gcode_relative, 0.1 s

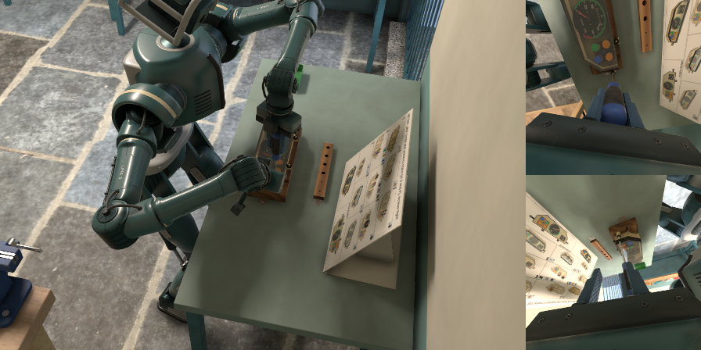R 383 -229 250, 0 67 -74, -100 1 1, 42. L 357 -92 229, 0 -1 -100, 96 -29 0, 29. Base. Camera 668 -1096 1256, -22 64 -74, 93 35 3

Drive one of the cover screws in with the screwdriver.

T2 G91 G1 X0.3 Y-0.7 Z0.1 A0.4 B0.4 C12.5 S0.0
